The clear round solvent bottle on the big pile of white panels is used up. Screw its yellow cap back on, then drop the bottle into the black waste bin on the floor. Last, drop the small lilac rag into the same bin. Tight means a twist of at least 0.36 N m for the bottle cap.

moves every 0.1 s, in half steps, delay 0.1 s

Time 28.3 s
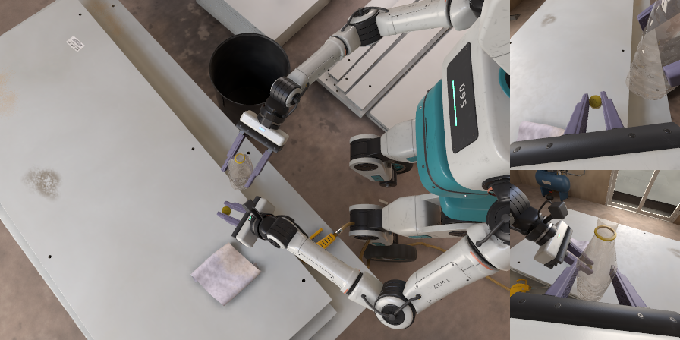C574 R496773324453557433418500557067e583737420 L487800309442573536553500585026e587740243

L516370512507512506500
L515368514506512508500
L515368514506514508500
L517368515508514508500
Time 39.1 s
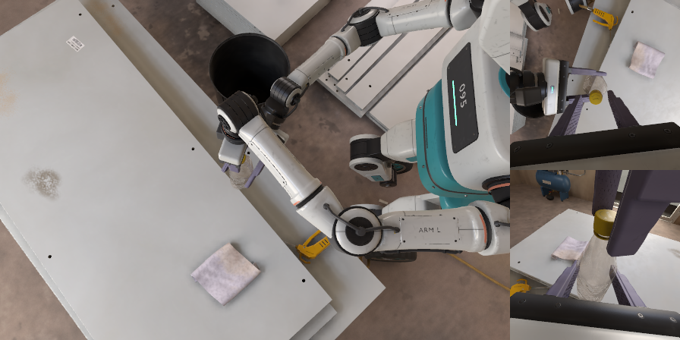C574 R496773324454557433418500557065e583737420 L499745329500600500469500405060e551686276

R500500502500502500500
L500488500
L500468500
L500458490501486502510e501488486
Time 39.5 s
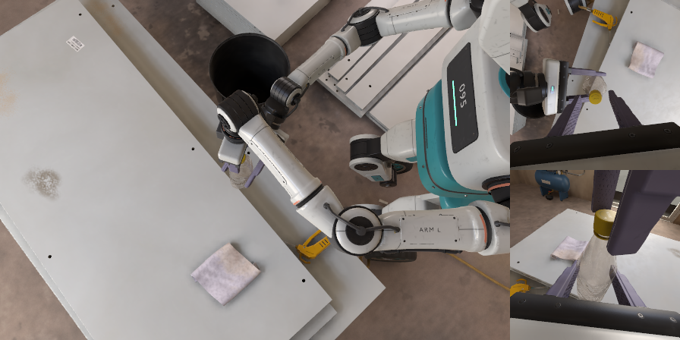C574 R496773324453557433418500557065e583737420 L499743329500600500469500405060e551686276

L501466471504464507500e503496455
R501500513500502500500 L499488454507440512500e508510428
R502502535500508498500 L499510444510424517500
R503502569503516497500 L501524438513416516500
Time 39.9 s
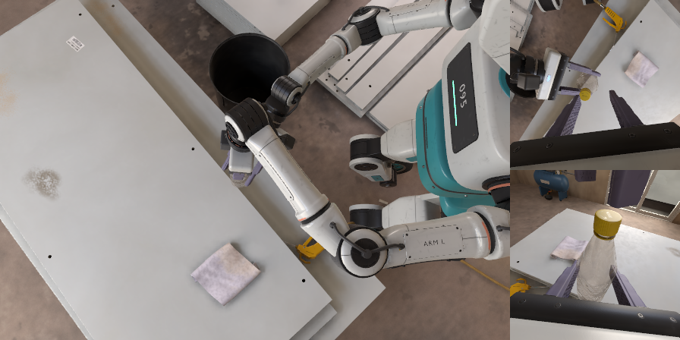C574 R496773326452558434419500559065e583737421 L499738322492600503501503400070e552685267

R504500602504522493500 L501528436517414515500
R505502623504528493500 L499534436521414514500
R506502631504530493500 L499538436523416514500
R506502633504530493500 L500542434528416513500
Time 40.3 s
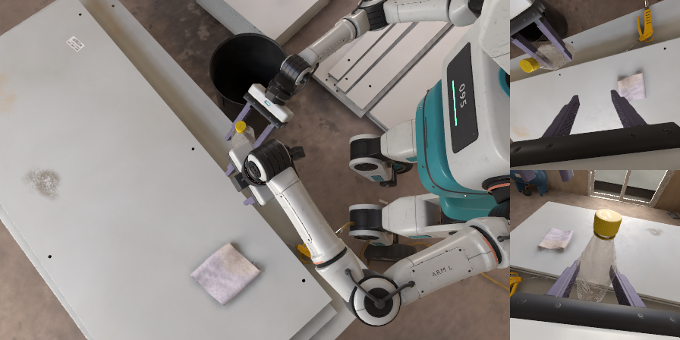C574 R497774349444562445431502572065e591738433 L499744308477597507560519422070e558692247

R505502637505530495500 L501544436532416512500
R507504638505532495500 L501548436534418513500
R507502636503532497500 L500550434534420511500
R506502635503532497500 L500556434539420510500
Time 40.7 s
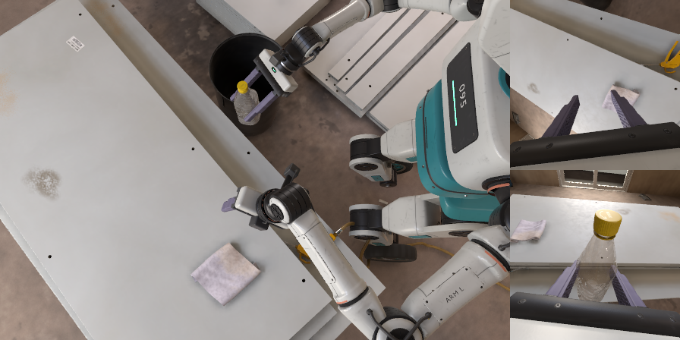C574 R498774379435565461450502586065e602737447 L499754294462592510589539478070e570700231

R506502635502532499500 L499560436543422511500
R507500638502532499500e548472547 L501562436547424510500
R509500638502532500500e547470543 L502564435549426510500
R507500638502532500500e545472536 L502570435551428509500
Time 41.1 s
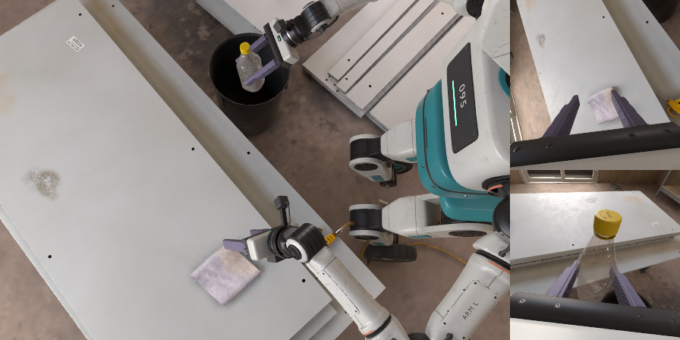C574 R500774409429567478472501596065e613732457 L499767280448585514580542543070e585707219

R507500636502534500500e542474531 L501572436554430507500
R507506636501534502500 L499574438558432506500
R508514634501532504500 L496576443560434507500
R508542615501528504500 L491580454548448506500
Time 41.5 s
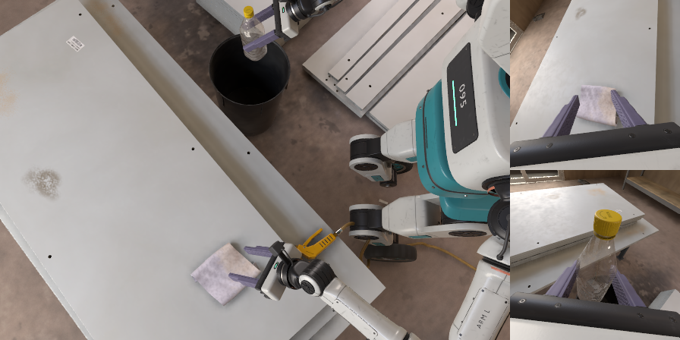C574 R501775439425566497496501600065e622726464 L499783266436575517542516589070e598711212

R505582586501520502500 L480590474526470504500
R503612554 L474584489510488502500
R503626530502504500500 L477562501502496500500
R502630515 L485534502
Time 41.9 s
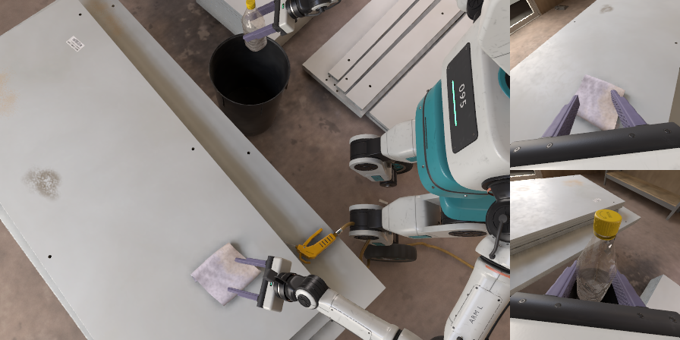C574 R502793456424564506508500600065e626730463 L495801261431570517523499597070e601721216

R502634509 L493514502
R502630507
R501624502
R500604500
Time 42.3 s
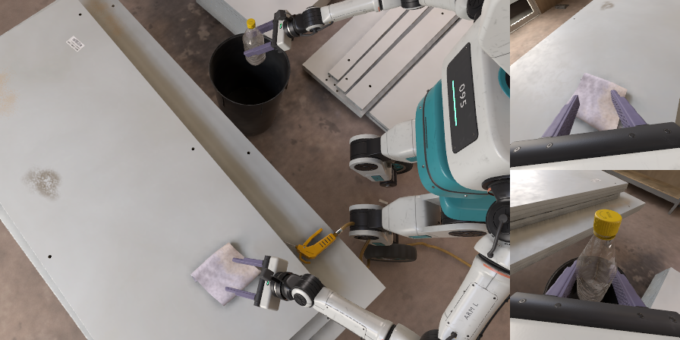C574 R503822459424564507509500600065e621740452 L493804262431571516523500597070e600724218

R500574502
R499542504
hold
hold
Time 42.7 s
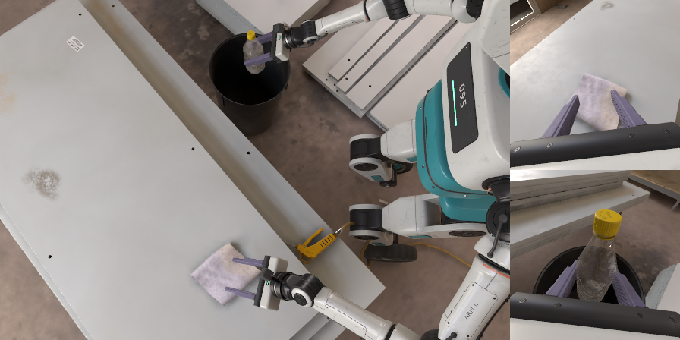C574 R503836459423564507509500600065e611743445 L493804262431571516523500597070e600724218

hold
R500502500
hold
hold
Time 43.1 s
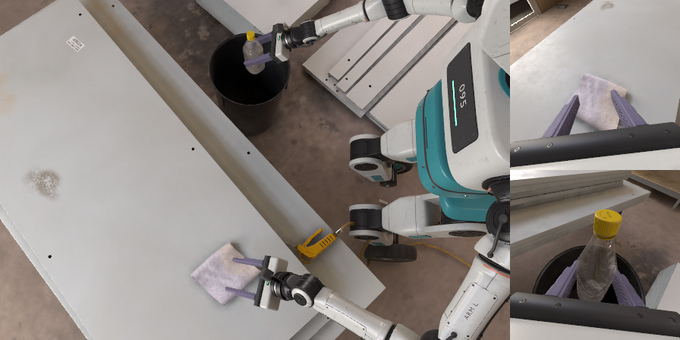C574 R503836459424564507509500600065e610742445 L493804262431571516523500597070e600724218

R500500500500500500540 L484512504
R500500500500500500540 L469526507
R500500500500500500540 L467536508
R500498500500500500540 L471538507
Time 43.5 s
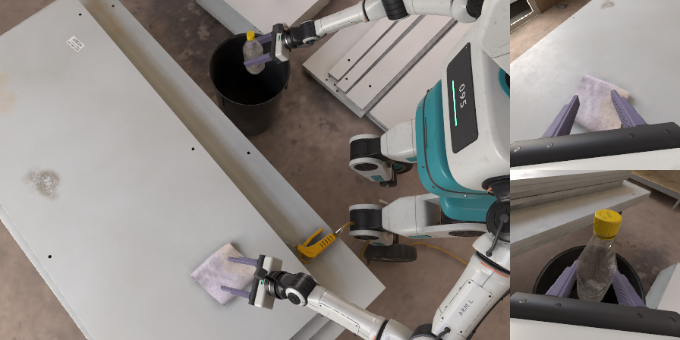C574 R503836459424564507509500600066e610742445 L489808262431571516523500597070e597726221

R500500500500500500539 L478536505
L485534502
L491534502
R502498499 L493528502500500500460
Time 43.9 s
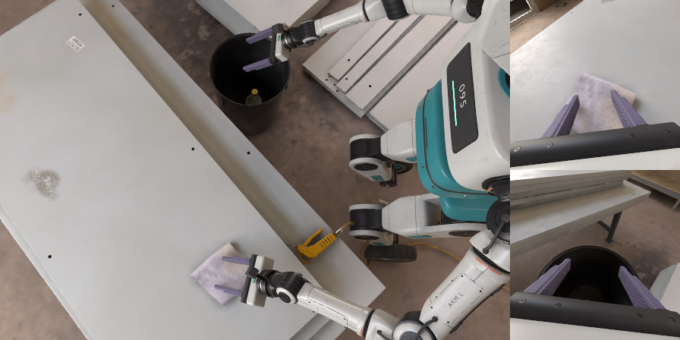C574 R503836459424564507509500600115e610742445 L485816264431571517523500597070e592731227

R509480496 L496516501500500500460
R517456496 L498506500500500500490
R527424499 L502506500500500500490
R532402494500498500500 L502506499498500500490
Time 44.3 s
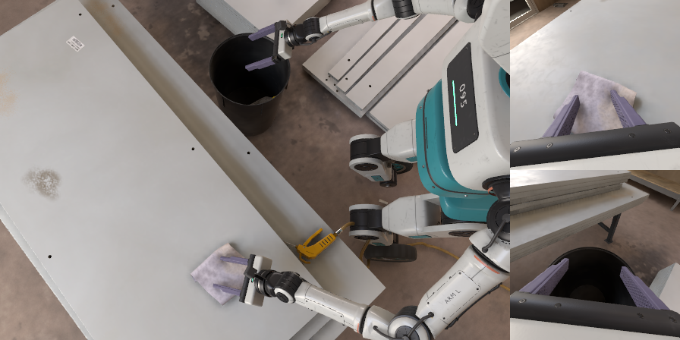C574 R506829458424564507509500600115e617744447 L484818264431570517524500597060e591732230

R530392470500492500500 L502504499499500498490
R521396439498484501500e551462544 L502506499500498498490
R509416407498478501500e524464537 L502504499500500500490
R500436385498472500500e501476523 L502504499498500500500
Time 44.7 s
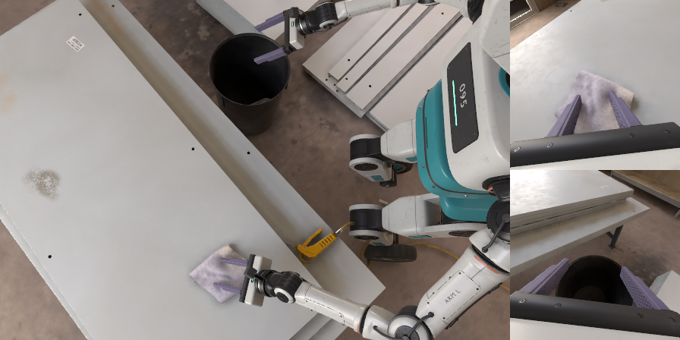C574 R512806450423564501501500600115e633740455 L484818264431570517523499597060e591732230

R493448372496468501500e486486513
R491450370495468503500e477488509 L502506500499500498490e494494499
R494454369497468503500e471494501 L502506500500500498490
R494454369497466503500e468498496 L502504499500500500490
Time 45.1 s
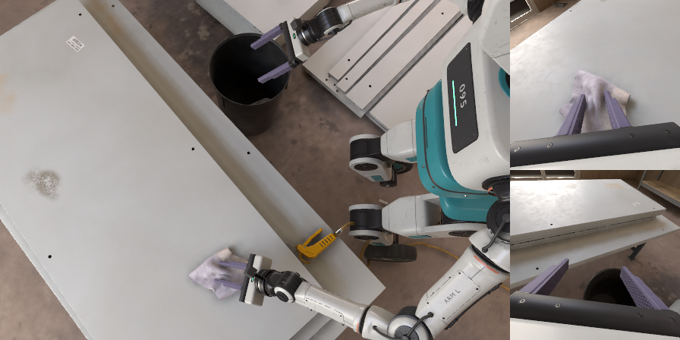C574 R511795423424563483479501598115e632736459 L484818264431570517524500597040e591732230

R494460367497466505500e461504490 L502504499498500500490
R494462367497466505500e458508486 L502506499499500498490
R494466367497466505500e454512478 L502506499500500498490
R494468367496468507500e451512473 L502504499500500498490
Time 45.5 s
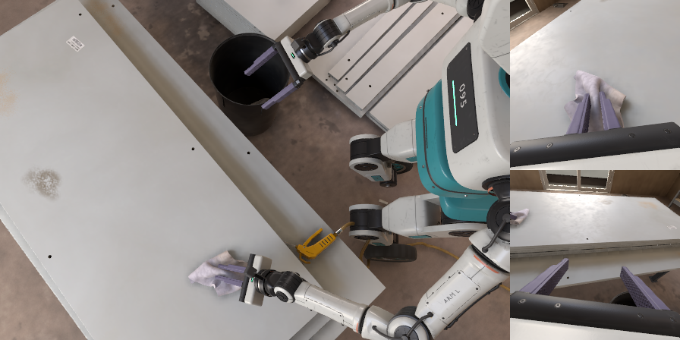C574 R509786394429560463455501589115e624737456 L484818264431570517524500597021e590732230

R495474371494470509500e452514470 L502504499498498500490
R496478382494470509500 L502504499498498500495
R498484407497476505500 L502506499500500498495
R497488435499484506500
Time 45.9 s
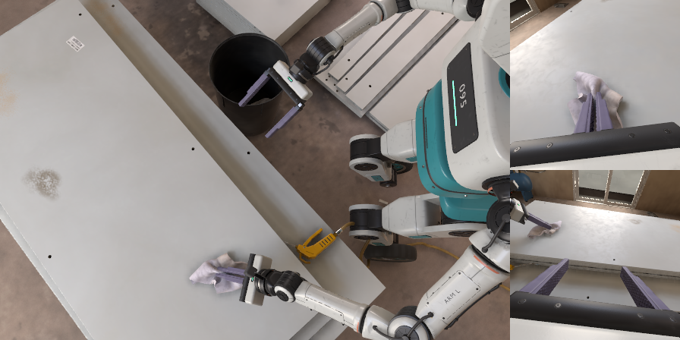C574 R508781367435554446436501577115e613740449 L484818264431570517523500597006e591732230

R498494467
hold
L504504499498500500490
R500500500
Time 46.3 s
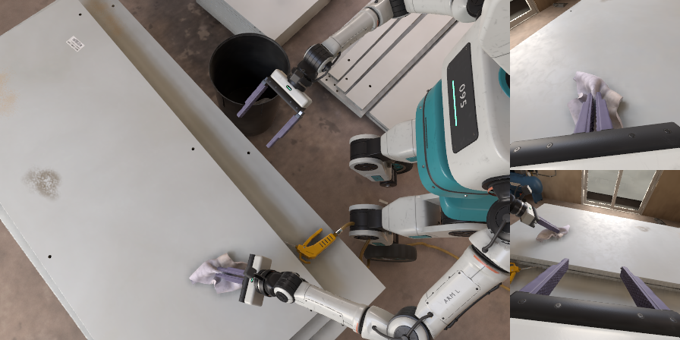C574 R508779361437553443433499574115e610742446 L484818264431570517523500597005e590732230

L502506499
hold
hold
R500502500500500500470 L505484497
L507460498
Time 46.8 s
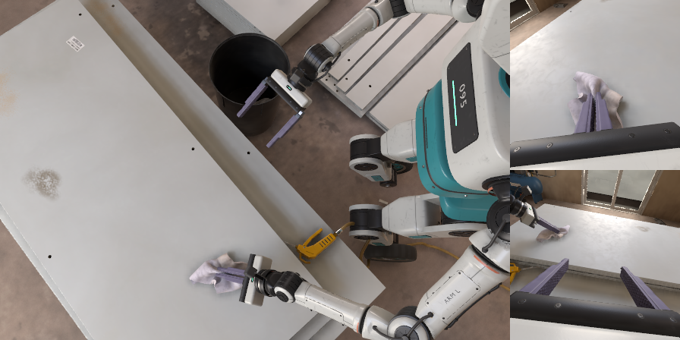C574 R508779361437553443433500574115e610742446 L484818264431570517523500597005e591732230

R500500500 L507428498
L508402500
L511388505e514442454
L513388516
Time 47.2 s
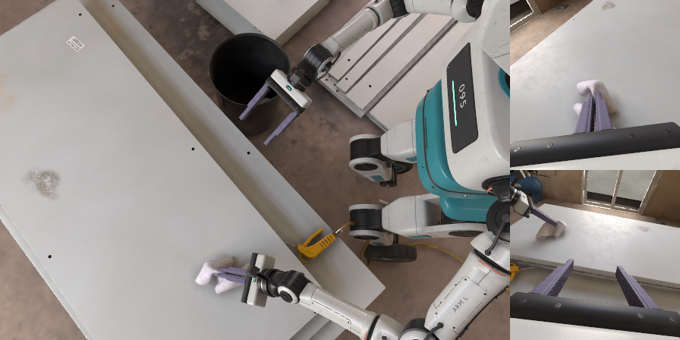C574 R508780361437553443433500574084e610742446 L485804263431570516523500597005e594726223

L509408548500510498500
L506434584501520496500
L504462608499524498500
L503482622499526498500
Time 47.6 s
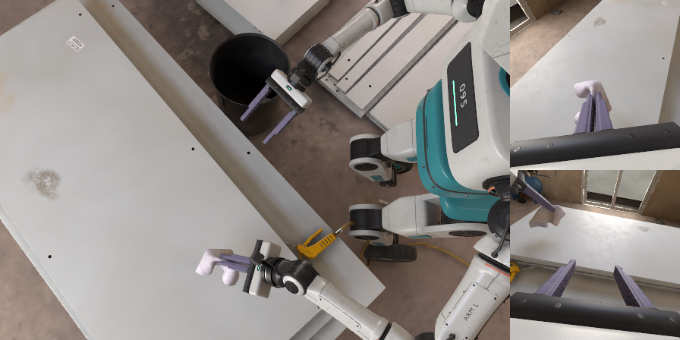C574 R508780361437553443433499574085e610741446 L487784273433571521530500595005e593718218

L502490626500526498500e453516542
L502492624500526500500e452512546
L504496625500528500500
L502498626502528500500
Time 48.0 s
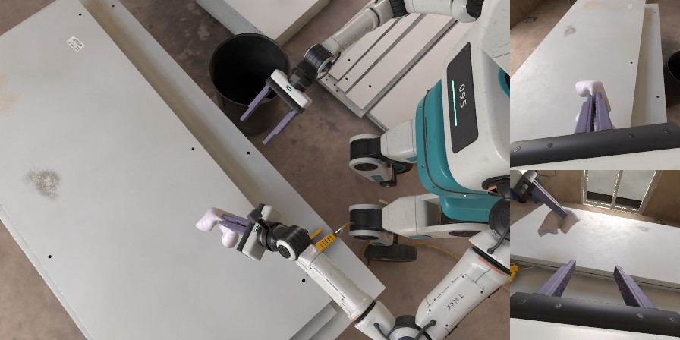C574 R508780361437553443433500574085e610742446 L488781300439572532547500588005e583721227

L502502624502526500500
L503502622502526500500
L502502616501524502500
L505506606501522502500e466504562
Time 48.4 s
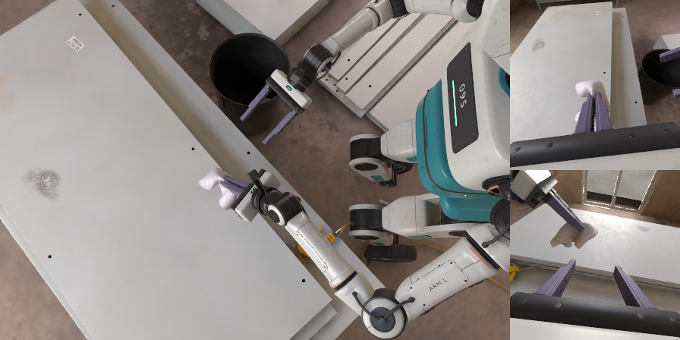C574 R508780361437553443433499574085e610741446 L488781327446572545564500577005e574725241

L503504579501516502500
L502502552502512500500
L502502525
hold
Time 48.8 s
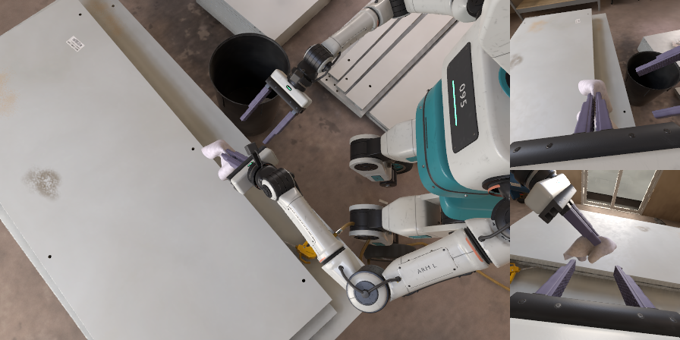C574 R508780361437553443433500574085e610741446 L489782345452571552573500568005e568726252

L502500500
hold
L500500500
hold
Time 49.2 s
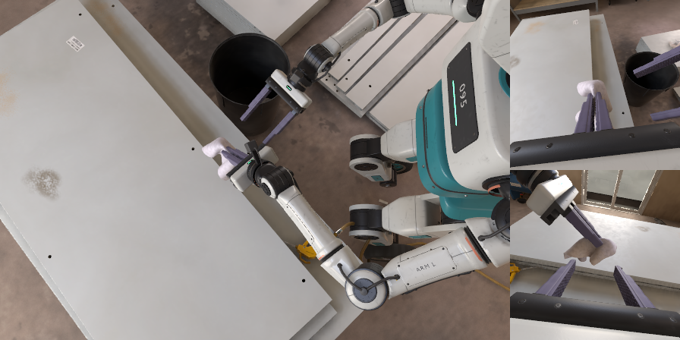C574 R508780361437553443433500574085e610741446 L489782346452571552573500568005e568726253

hold
hold
hold
hold
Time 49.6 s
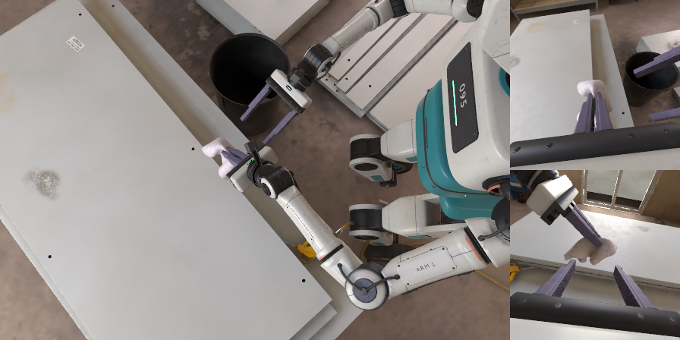C574 R508780361437553443433500574085e610741446 L489782346452571552573500568005e568726253

hold
hold
hold
hold
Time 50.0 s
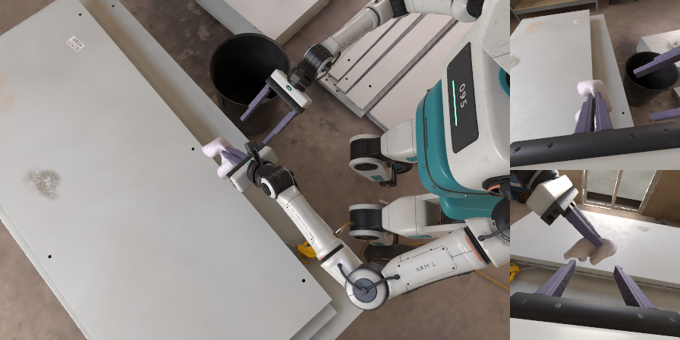C574 R508780361437553443433500574085e610741446 L489782346452571552573500568005e568726253

hold
hold
hold
hold
hold
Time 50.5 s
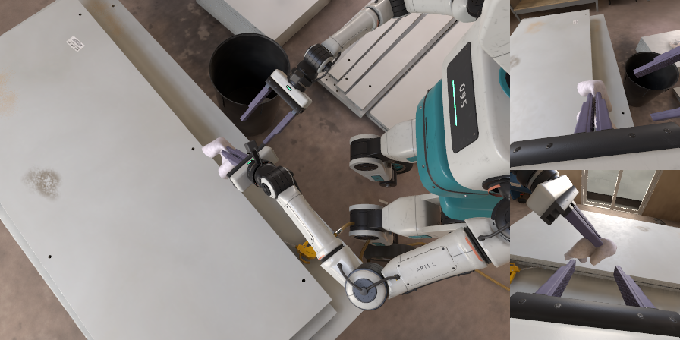C574 R508780361437553443433500574085e610741446 L489782346452571552573500568005e568726253

hold
hold
hold
hold
R488510491
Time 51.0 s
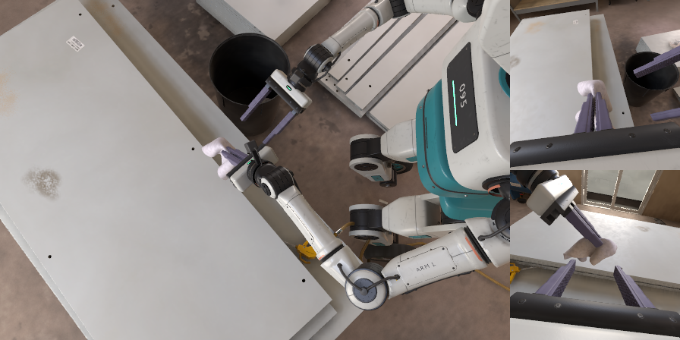C574 R508780361437553443433500574085e610741446 L489782346452571552573500568005e568726253

R474522481
R458534471 L500500500500502500500
R449542465
R446544460 L500500500
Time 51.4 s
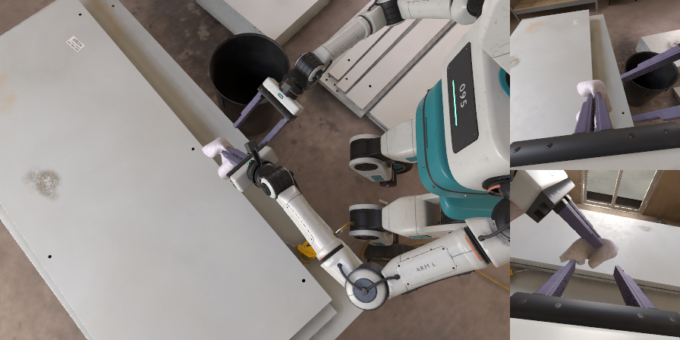C574 R501785356437553443433500574085e605743441 L489782346452571552574500568005e568726253

R448544460500500500500
R450542459
R454540460
R463532466
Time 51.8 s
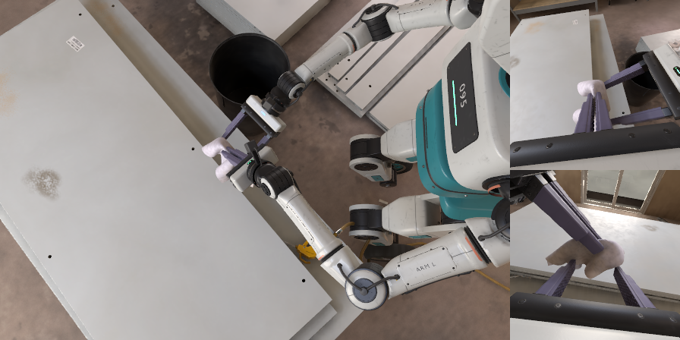C574 R490795347437553442432500574085e595744428 L489782346452571552574500568005e568726253

R473522477
R484510490
hold
R500500500
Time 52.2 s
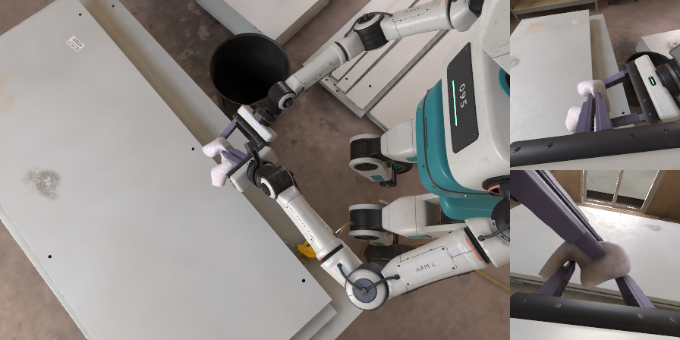C574 R485798343437553443432500574085e589743420 L489782346452571552574500568005e568726253

R500500500500500500460
R500500500500500500460
R500500500500500500460
hold
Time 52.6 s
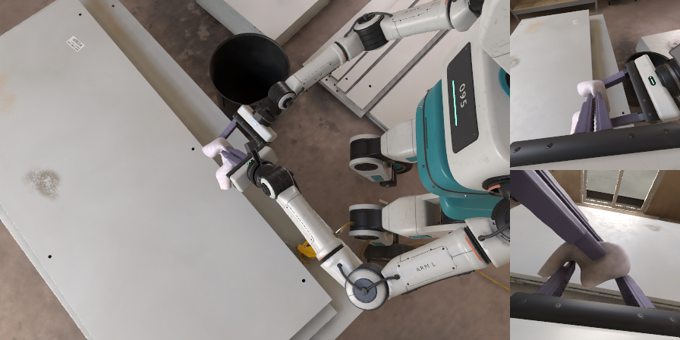C574 R485798343437553443433500574085e589743420 L489782346452571552574500568005e568726253

R500500500500500500460
R500500500500500500490
R500500500500500500490
R500500500500500500490
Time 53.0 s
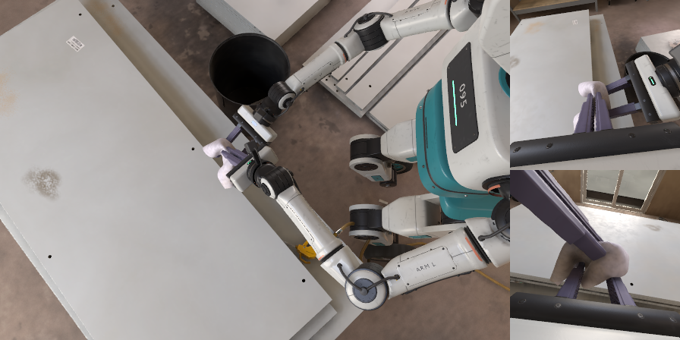C574 R485799343437553443432500574045e589743420 L489782346452571552574500568005e568726253

R500500500500500500490
R500500500500500500490
R500500500500500500490
R500500500500500500490
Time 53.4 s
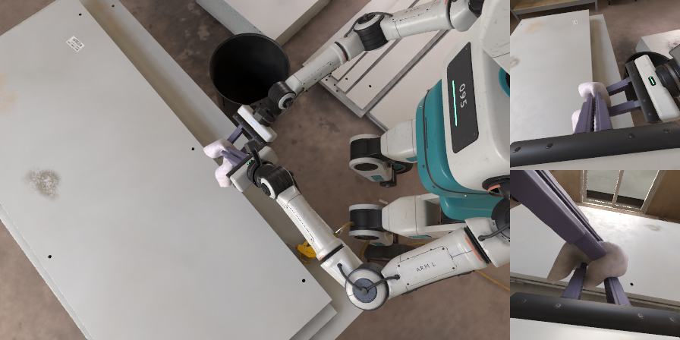C574 R485799343437553443432500574035e589743420 L489782346452571552574500568005e568726253

R500500500500500500490
hold
R500500500500500500490
R500500500500500500490
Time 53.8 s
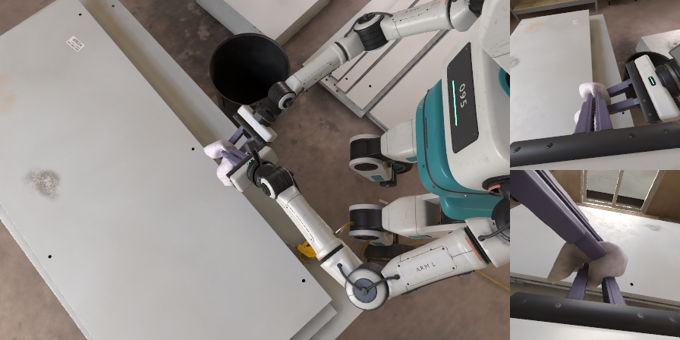C574 R485799343437553443432500574025e589743420 L489782346452571552574500568005e568726253

R500500500500500500490
hold
R500500500500500500490
R500500500500500500493
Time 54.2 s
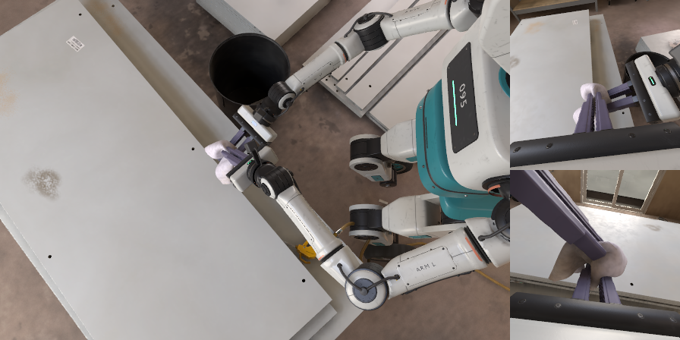C574 R485799343437553443432500574009e589743420 L489782346452571552574500568005e568726253

R500500500500500500495
hold
hold
hold
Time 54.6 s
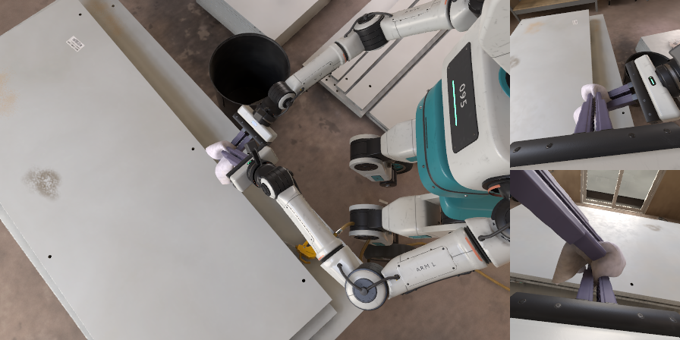C574 R485798343437553443433500574006e589743420 L489782346452571552574500568005e568726253

hold
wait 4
L500500500500500500540
L500500500500500500540
L502500500500500500540
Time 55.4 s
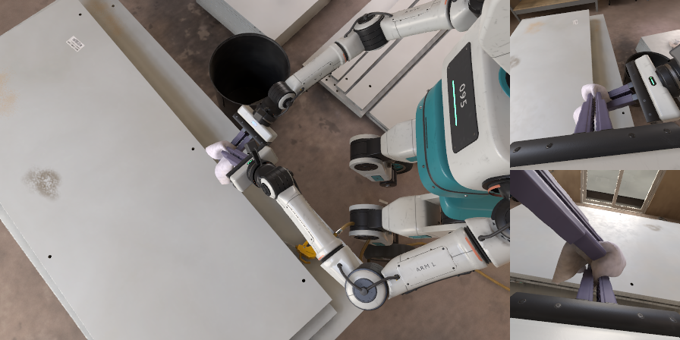C574 R485799343437553443433500574006e589743420 L489782346452571552573500568005e568726253

L502500500500500500540
L500500500500500500528
hold
hold
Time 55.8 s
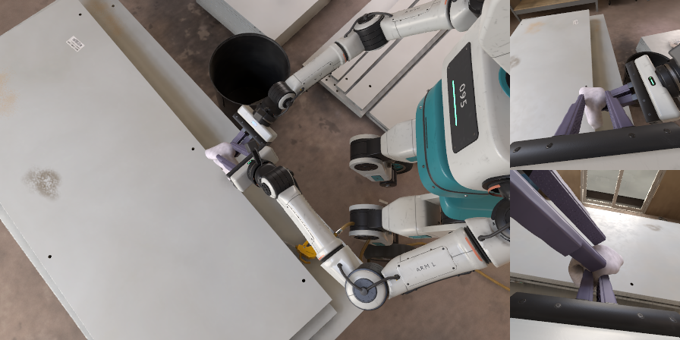C574 R485799343437553443433500574006e589743420 L489782346452571552573500568045e568726253

hold
hold
hold
hold
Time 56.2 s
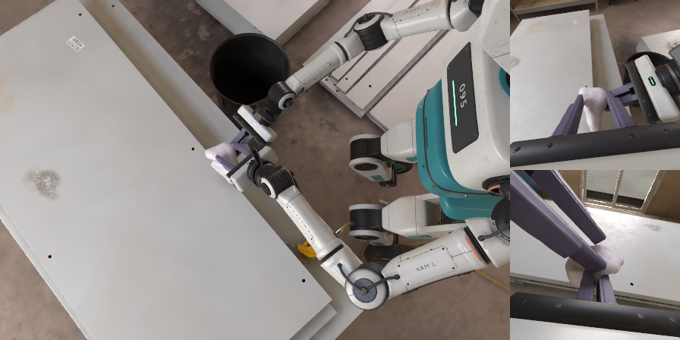C574 R485799343437553443433500574006e589743420 L489782346452571552573500568050e568726253

hold
hold
L505486495
R500500502 L511468490
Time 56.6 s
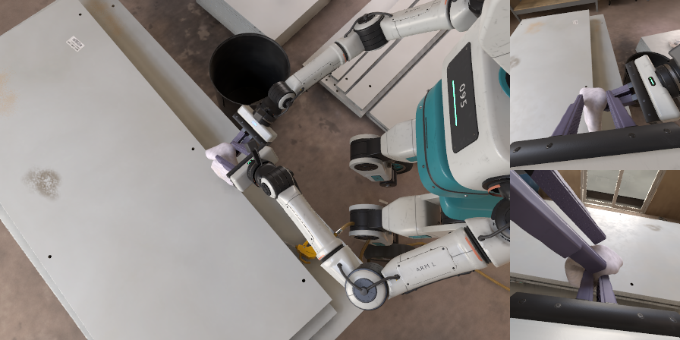C574 R485799343437553443433500574006e589743420 L489782346452571552573500568050e568726253

R501500519500504498500 L515444479
R504502542501510496500 L521424472
R511502571502516492500 L526412471
R515504598504520491500 L525414473
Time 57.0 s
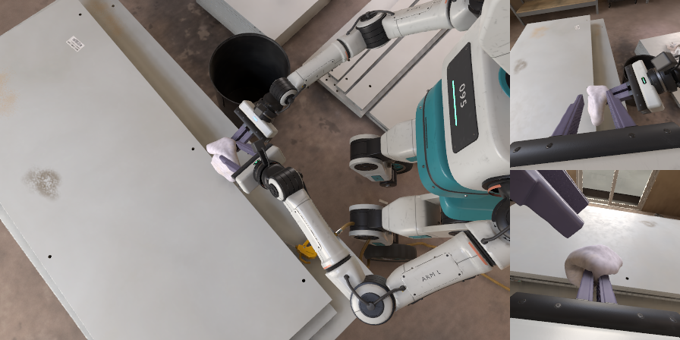C574 R486799349436555446436501577006e591743422 L493768342452570552573500568050e569722246

R514502617505524489500 L520432478
R516502626503528488500 L514454485
R516504628502530490500 L508476492
R516504628504530491500e542496547
